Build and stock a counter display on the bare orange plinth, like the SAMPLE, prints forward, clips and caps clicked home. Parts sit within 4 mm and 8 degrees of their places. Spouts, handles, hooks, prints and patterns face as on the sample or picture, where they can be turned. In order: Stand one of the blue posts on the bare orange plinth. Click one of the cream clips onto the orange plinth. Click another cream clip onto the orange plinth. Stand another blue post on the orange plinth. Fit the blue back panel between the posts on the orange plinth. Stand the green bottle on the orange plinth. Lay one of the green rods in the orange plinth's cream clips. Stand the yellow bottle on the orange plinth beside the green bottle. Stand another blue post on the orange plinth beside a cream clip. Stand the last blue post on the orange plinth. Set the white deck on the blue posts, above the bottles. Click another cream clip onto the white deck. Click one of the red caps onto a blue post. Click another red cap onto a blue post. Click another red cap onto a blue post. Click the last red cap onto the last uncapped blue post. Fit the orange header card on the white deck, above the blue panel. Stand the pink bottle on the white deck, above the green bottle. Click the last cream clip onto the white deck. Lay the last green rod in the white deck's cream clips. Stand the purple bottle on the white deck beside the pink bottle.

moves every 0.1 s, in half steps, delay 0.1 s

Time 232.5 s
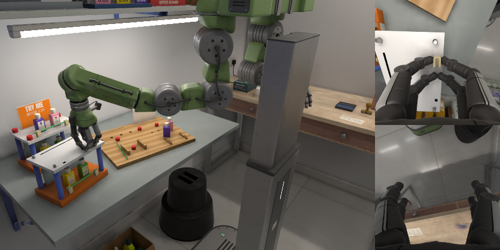C526 R664638621500600500440500580126t518426647i518574647m482574647r482426647e607594573 L416627466501600507589502453013t518513646i518485646m482493645r482508645e489584474

Lt500505501i500496500m500490501r500508501
Lt500501501i500499500r500506501
Li500501500
Lt500499500m500498500
hold
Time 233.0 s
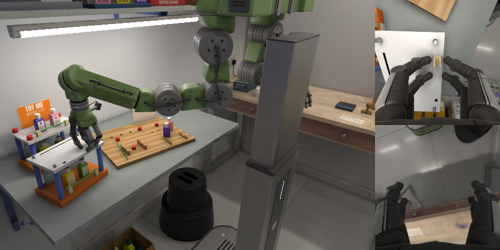C526 R664638621500600500440500580126t518426647i518574647m482574647r482426647e607594573 L416627466501600507589502453021t518518647i518481646m482482646r482518646e489584474

hold
L501478498t500506500i500495500m500494500r500506500
L500460500t500507500i500493500m500493500r500507500
L501454506
L505460514500498500500
L509470532500496503500
